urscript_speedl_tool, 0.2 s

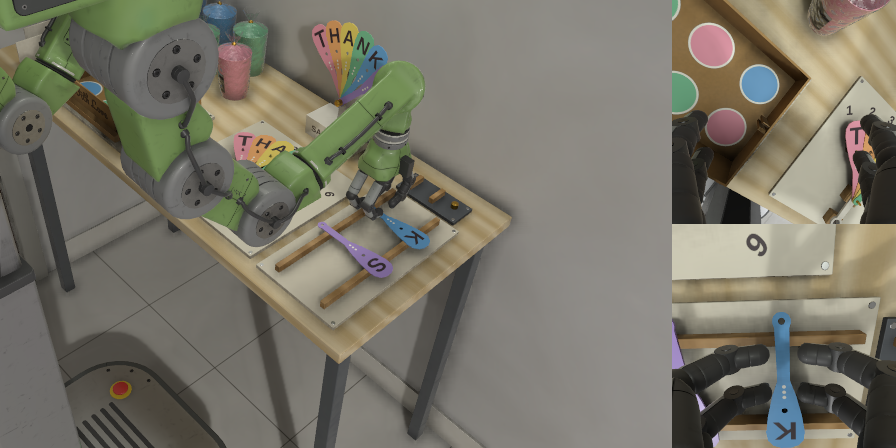R 154 857 968, -1 100 0, 70 1 72, 21, tips 18 -18 130, 18 18 130, -18 18 131, -18 -18 131. L -250 759 1188, 21 96 18, 97 -20 -11, 126, tips 18 74 147, 18 -74 147, -18 -74 147, -18 74 147. Base. Camera 1671, 6 68 73, 100 -9 0

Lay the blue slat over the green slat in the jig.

speedl(in_tool([0.000, -0.005, 0.001, 0.00, 0.00, 0.00]), a=5) # right
rq_move(213) # right
set_thumb([0.000, 0.000, 0.000]) # right
set_index([0.000, 0.000, 0.000]) # right
set_middle([0.000, 0.000, 0.000]) # right
set_ring([0.000, 0.000, 0.000]) # right
speedl(in_tool([0.000, 0.000, 0.000, 0.00, 0.00, 0.00]), a=5) # left
rq_move(0) # left
set_thumb([0.000, 0.000, 0.000]) # left
set_index([0.000, 0.000, 0.000]) # left
set_middle([0.000, 0.000, 0.000]) # left
set_ring([0.000, 0.000, 0.000]) # left
set_base([0.000, 0.000, 0.00])
